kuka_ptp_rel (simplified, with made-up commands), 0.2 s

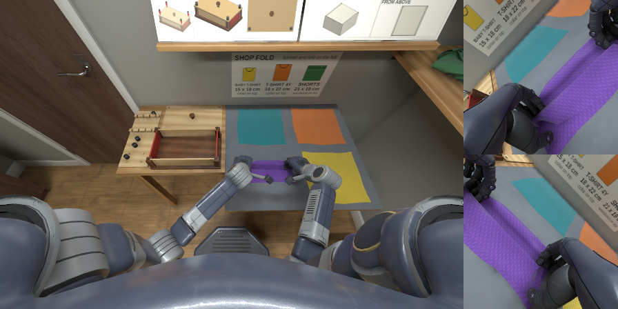R joints 47 -9 -21 98 22 -61 -45, 408 -264 15, 0 0 -100, 98 20 0, 42, tips 15 17 124, 21 72 125, 4 76 125, -13 72 122, -28 74 109. L joints -53 8 8 82 -23 -59 39, 414 -63 15, 0 0 -100, -98 22 0, 37, tips 15 -22 124, 21 -73 125, 4 -75 125, -13 -71 122, -28 -73 109. Torso joints 660. Base. Head 0 60. Camera 98 0 724, 50 0 -87, 0 -100 0

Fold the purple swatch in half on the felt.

R: PTP_REL {A1 0.08, A2 -0.54, A3 0.41, A4 0.46, A5 0.13, A6 -0.15, A7 -0.57}
R: GRIP(48.5)
R: SET_thumb({thumb_x -0.1, thumb_y 1.8, thumb_z 0.9})
R: SET_index({index_x -1.0, index_y 3.4, index_z 0.6})
R: SET_middle({middle_x 0.0, middle_y 2.4, middle_z -0.1})
R: SET_ring({ring_x 0.0, ring_y 2.0, ring_z 0.0})
R: SET_little({little_x -0.1, little_y 2.8, little_z 0.0})
L: PTP_REL {A1 -0.08, A2 -0.38, A3 -0.06, A4 0.49, A5 0.02, A6 -0.14, A7 0.09}
L: GRIP(44.4)
L: SET_thumb({thumb_x -0.5, thumb_y 1.2, thumb_z 0.2})
L: SET_index({index_x -0.3, index_y -2.3, index_z 0.4})
L: SET_middle({middle_x 0.1, middle_y -2.5, middle_z 0.4})
L: SET_ring({ring_x 0.0, ring_y -2.8, ring_z 0.0})
L: SET_little({little_x 0.0, little_y -2.8, little_z 0.0})
